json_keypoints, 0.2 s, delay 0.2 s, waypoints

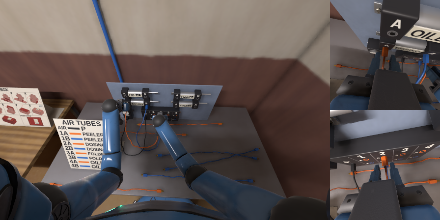R 635 58 885, 65 3 -76, 3 -100 0, 27. L 637 283 989, 63 -1 -78, -1 -100 1, 27. Base. Camera 109 4 1637, 62 3 -78, 4 -100 0
{"right": {"points": [557.3, 54.6, 976.6, 634.0, 81.3, 885.1, 635.6, 33.9, 884.9]}, "left": {"points": [562.0, 284.4, 1082.0, 637.3, 259.7, 988.9, 637.6, 307.1, 988.6]}, "base": [0.0, 0.0, 0.000]}

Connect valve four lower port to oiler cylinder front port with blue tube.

{"right": {"points": [459.9, 11.7, 1046.1, 536.9, 26.6, 952.3, 530.6, -20.3, 951.6]}, "left": {"points": [468.6, 246.6, 1100.9, 544.3, 231.1, 1006.1, 538.1, 278.1, 1005.4]}, "base": [-0.1, 0.0, 0.000]}
